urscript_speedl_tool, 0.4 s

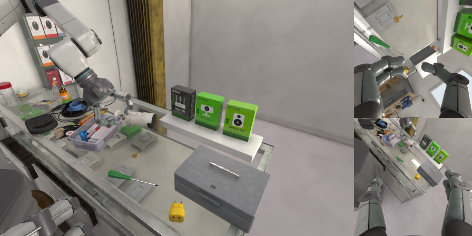R -149 174 68, 9 51 85, 90 -42 15, 126, tips 0 -75 146, 12 74 147, -12 74 147. L -177 331 535, 53 85 -1, 76 -47 45, 31, tips 0 24 129, 12 -23 131, -12 -23 131. Camera 539, 0 52 85, 100 0 0

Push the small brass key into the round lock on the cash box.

speedl(in_tool([-0.001, 0.000, 0.000, 0.00, 0.00, 0.00]), a=5) # right
rq_move(0) # right
set_thumb([0.000, 0.000, 0.000]) # right
set_index([0.000, 0.000, 0.000]) # right
set_middle([0.000, 0.000, 0.000]) # right
speedl(in_tool([0.057, -0.031, 0.100, -0.04, 0.28, -1.19]), a=5) # left
rq_move(193) # left
set_thumb([0.000, 0.000, 0.000]) # left
set_index([0.000, 0.000, 0.000]) # left
set_middle([0.000, 0.000, 0.000]) # left
